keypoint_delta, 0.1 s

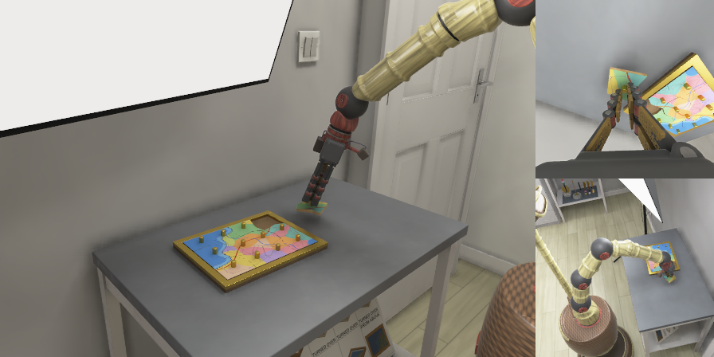R 128 454 1069, -31 95 6, -17 1 -99, 10. Base. Camera 529, 0 35 94, 100 -1 0

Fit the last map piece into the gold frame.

R462497500491499471509499480 B500500500
